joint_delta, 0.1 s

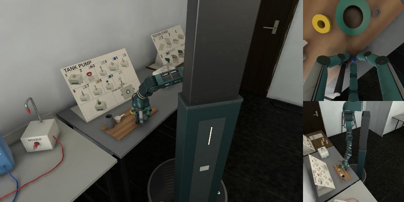R joints -95 -14 94 -34 -55 -121, 106 255 27, -1 0 -100, -65 -76 1, 24, tips 0 -20 152, 17 10 152, -18 10 153. Torso joints 823. Base. Camera -737 350 692, 83 -15 -54, -20 -98 -3

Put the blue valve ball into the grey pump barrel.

R500500499500500500492t500505500i496498500m505497500 B500500500
